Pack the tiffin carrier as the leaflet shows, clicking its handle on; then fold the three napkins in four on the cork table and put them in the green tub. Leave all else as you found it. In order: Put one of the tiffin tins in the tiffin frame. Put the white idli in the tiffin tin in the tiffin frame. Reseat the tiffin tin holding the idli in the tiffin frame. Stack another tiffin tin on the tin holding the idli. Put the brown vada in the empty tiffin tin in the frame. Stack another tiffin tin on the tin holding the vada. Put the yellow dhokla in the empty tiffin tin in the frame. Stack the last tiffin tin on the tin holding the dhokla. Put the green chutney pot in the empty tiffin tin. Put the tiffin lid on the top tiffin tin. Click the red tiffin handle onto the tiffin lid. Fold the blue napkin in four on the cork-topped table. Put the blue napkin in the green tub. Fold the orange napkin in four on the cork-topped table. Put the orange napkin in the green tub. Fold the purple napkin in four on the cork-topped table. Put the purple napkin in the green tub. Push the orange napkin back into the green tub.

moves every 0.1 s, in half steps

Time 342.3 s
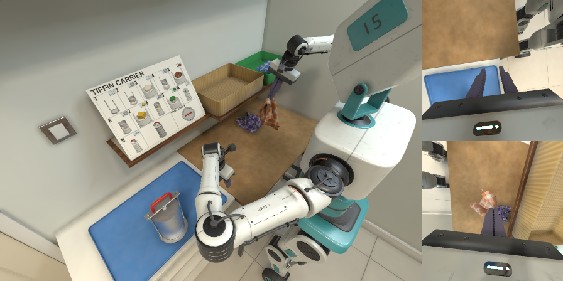C543 R568631466481596519432473569002e652576478 L508687381517597517570500429040e498612295

R443550469
R445548468
R447546470498500500500
R447548470
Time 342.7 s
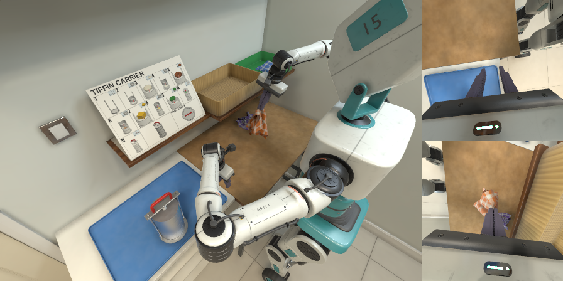C543 R556642459483597519432475569002e638577477 L508687381517597517570500429040e498612295

R447548468498500500500e443508485
R447548468e442508483
R452550473498498499500
R461556475
